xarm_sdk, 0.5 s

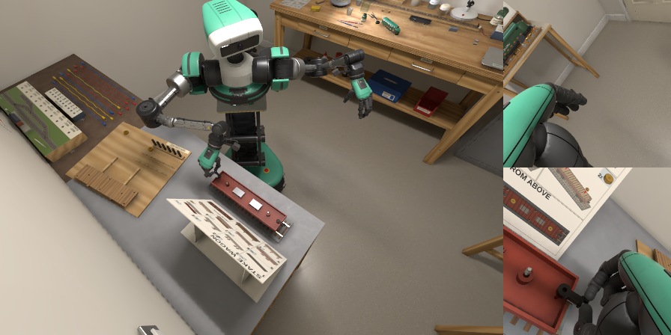R 502 -119 926, 0 0 -100, 77 -64 0, 0, tips 18 35 106, 19 55 107, 7 45 64, -10 42 57, -21 41 52. L 240 539 1029, 0 0 -100, -90 -43 0, 96, tips 15 12 123, 21 -106 124, 4 -106 125, -13 -107 122, -28 -104 102. Base. Camera 1071 96 1826, -55 -4 -84, 1 100 -5
right.set_servo_cartesian([501.5, -118.7, 926.1, -180.0, 0.1, 50.0])
right.set_gripper_position(1)
right.move_thumb(17.8, 34.5, 106.2)
right.move_index(18.8, 54.5, 107.3)
right.move_middle(6.6, 44.7, 64.2)
right.move_ring(-10.3, 42.2, 57.0)
right.move_little(-21.5, 41.4, 52.3)
left.set_servo_cartesian([239.7, 539.1, 1029.1, 179.7, -0.1, -64.5])
left.set_gripper_position(850)
left.move_thumb(15.1, 12.0, 123.1)
left.move_index(21.1, -105.7, 124.2)
left.move_middle(4.0, -106.2, 125.3)
left.move_ring(-12.5, -106.9, 121.5)
left.move_little(-28.1, -104.4, 102.2)
base.move(0.0, 0.0, 0.0)

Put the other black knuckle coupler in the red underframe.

right.set_servo_cartesian([503.2, -121.7, 915.2, -181.4, -5.8, 53.2])
right.set_gripper_position(0)
right.move_thumb(17.6, 37.8, 104.5)
right.move_index(19.4, 50.7, 105.3)
right.move_middle(6.6, 44.8, 64.2)
right.move_ring(-10.6, 42.4, 56.7)
right.move_little(-21.0, 41.4, 52.3)
left.set_servo_cartesian([239.9, 539.1, 1029.0, 179.7, -0.1, -64.5])
